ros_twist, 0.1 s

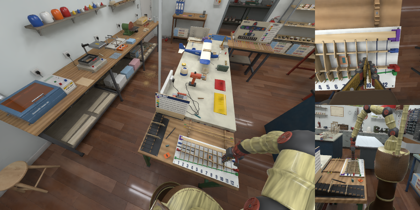R 518 -92 69, -6 -2 -100, 27 -96 0, 2. Base. Camera 41 234 1041, 51 36 -78, 58 -82 0

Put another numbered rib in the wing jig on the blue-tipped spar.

twist: {linear: {x: -0.003, y: -0.001, z: -0.022}, angular: {x: 0.00, y: 0.00, z: 0.00}}
gripper: {position: 0.000}
cmd_vel: {linear: {x: 0.000, y: 0.000}, angular: {z: 0.00}}
